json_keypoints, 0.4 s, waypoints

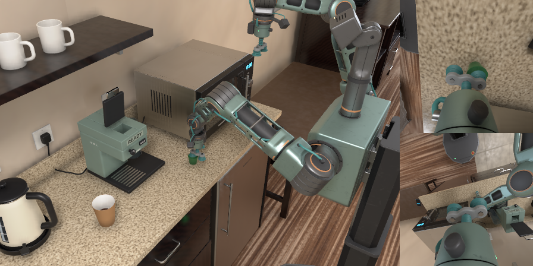R 388 -14 553, 0 0 -100, 0 100 0, 40. L 604 47 40, -1 0 -100, 100 1 -1, 40. Camera -138 1138 1073, 46 -69 -57, -83 -56 1
{"right": {"points": [388.4, -14.3, 672.5, 388.2, -44.3, 552.5, 388.2, 15.7, 552.5]}, "left": {"points": [604.4, 46.6, 160.4, 633.7, 47.0, 40.2, 573.7, 46.5, 40.5]}}

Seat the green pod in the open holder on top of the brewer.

{"right": {"points": [387.8, -14.7, 672.7, 387.6, -44.6, 552.7, 387.6, 15.4, 552.8]}, "left": {"points": [602.9, 46.3, 151.3, 612.8, 46.5, 31.3, 592.8, 46.3, 31.3]}}
